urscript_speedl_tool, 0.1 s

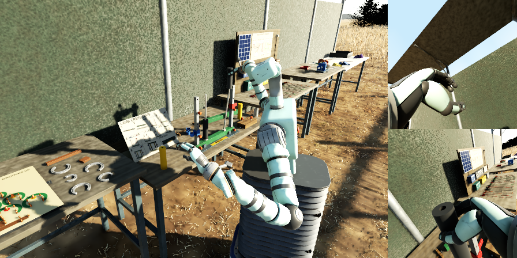R 268 361 1821, -82 46 34, 40 2 92, 35, tips 13 15 105, 20 62 105, 5 64 106. L -47 428 752, -70 22 68, 39 91 11, 33, tips 13 -17 104, 20 -62 105, 6 -62 105. Base. Camera 883, -1 41 91, 100 2 0

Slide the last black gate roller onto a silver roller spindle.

speedl(in_tool([-0.027, 0.000, 0.016, 0.00, 0.00, 0.00]), a=5) # right
rq_move(190) # right
set_thumb([0.000, 0.000, 0.000]) # right
set_index([0.000, 0.000, 0.000]) # right
set_middle([0.000, 0.000, 0.000]) # right
speedl(in_tool([0.000, 0.000, 0.000, 0.00, 0.00, 0.00]), a=5) # left
rq_move(151) # left
set_thumb([0.000, 0.000, 0.000]) # left
set_index([0.000, 0.000, 0.000]) # left
set_middle([0.000, 0.000, 0.000]) # left
set_base([0.000, 0.000, 0.00])
